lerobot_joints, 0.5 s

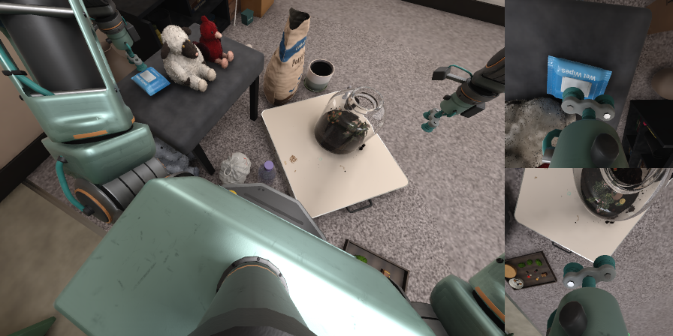R joints 133 4 -4 82 0 -52 83, 629 -302 432, 0 0 -100, 100 1 0, 40. L joints 148 16 -56 102 -25 -44 -53, 386 599 469, 0 0 -100, 27 96 0, 40. Torso joints 85. Camera 100 26 860, 32 17 -93, 46 -89 0
{"right_j1.pos": 133.3, "right_j2.pos": 4.2, "right_j3.pos": -3.8, "right_j4.pos": 81.7, "right_j5.pos": 0.2, "right_j6.pos": -51.7, "right_j7.pos": 83.4, "right_grip.pos": 100, "left_j1.pos": 148.4, "left_j2.pos": 16.0, "left_j3.pos": -55.6, "left_j4.pos": 102.4, "left_j5.pos": -25.1, "left_j6.pos": -43.9, "left_j7.pos": -53.2, "left_grip.pos": 100, "t1.pos": 85.0}

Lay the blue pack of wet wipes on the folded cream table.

{"right_j1.pos": 133.3, "right_j2.pos": 4.2, "right_j3.pos": -3.8, "right_j4.pos": 81.7, "right_j5.pos": 0.2, "right_j6.pos": -51.7, "right_j7.pos": 83.4, "right_grip.pos": 100, "left_j1.pos": 145.7, "left_j2.pos": 17.5, "left_j3.pos": -54.4, "left_j4.pos": 103.4, "left_j5.pos": -24.5, "left_j6.pos": -39.9, "left_j7.pos": -53.4, "left_grip.pos": 0, "t1.pos": 85.0}
